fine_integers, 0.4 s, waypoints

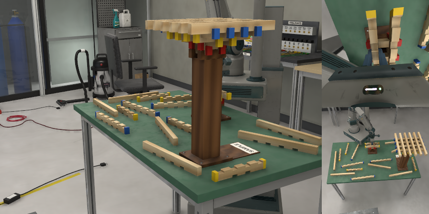R 92 361 903, 0 0 -100, 73 68 0, 17. Base. Camera -80 2083 1293, 23 -94 -26, -97 -24 -1
9247,36116,90265,12494,28811,26,1729,0,0,0

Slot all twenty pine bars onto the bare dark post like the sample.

9244,36125,90125,12480,28818,41,4029,-3,1,1
